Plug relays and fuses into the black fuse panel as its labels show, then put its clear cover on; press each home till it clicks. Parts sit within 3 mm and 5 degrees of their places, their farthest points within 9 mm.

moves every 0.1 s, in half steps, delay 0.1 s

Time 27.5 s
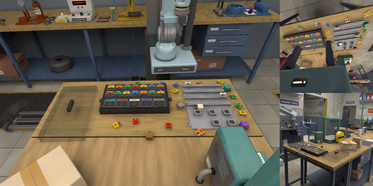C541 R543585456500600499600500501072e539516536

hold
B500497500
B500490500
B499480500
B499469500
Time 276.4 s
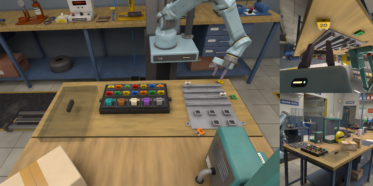C541 R606643442463587468568502427034e572535465

R537520510496532496500
R515512506498518498500
R506504503500506498500
hold
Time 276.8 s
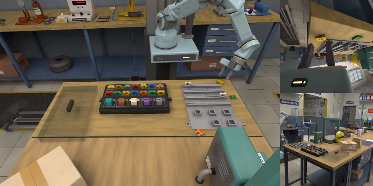C541 R613646444460588474553499415034e581540466

hold
hold
R494512495500502498500
R491522493502504496500
R491522493
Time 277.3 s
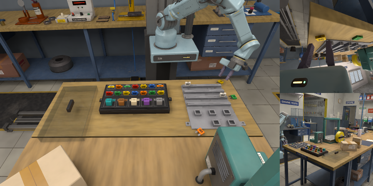C541 R612648443461588475552499415034e580542464

R494516495
R496514498
R496510498
hold
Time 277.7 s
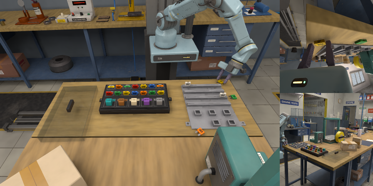C541 R611652442461589475552499414034e580544463

hold
R500500500500500500482
hold
hold
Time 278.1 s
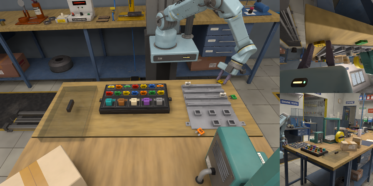C541 R611652442461589475552499414034e580544463

hold
hold
hold
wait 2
R500478500
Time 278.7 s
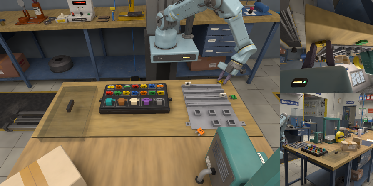C541 R611652442461589475552499414026e580544463

R498456500498500500500
R488454497488508495500
R475466489479516492500
R451474485475518489500
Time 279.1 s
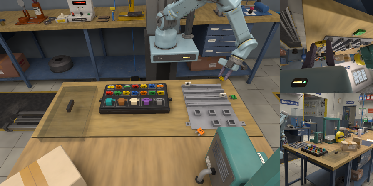C541 R609644441462588472548493413026e578538466

R431476485473520487500
R419476483473522485500e456454519
R419476483474520483500e454458519
R420478481474520483500e457462522
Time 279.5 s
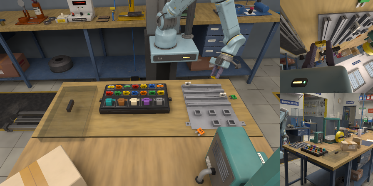C541 R592638437466584458530468410026e569526472

R420478481474520483500e460466520
R420478481474520481500e456470515
R416478481474520481500e451472511
R414482479474520479500
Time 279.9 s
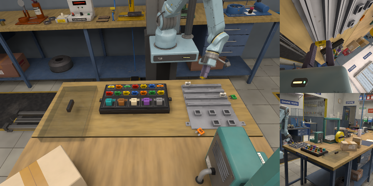C541 R576634433470580448513450415026e562520475

R414486477476520479500
R414486479476518479500
R410484478476518477500
R406486478478518476500e412494499
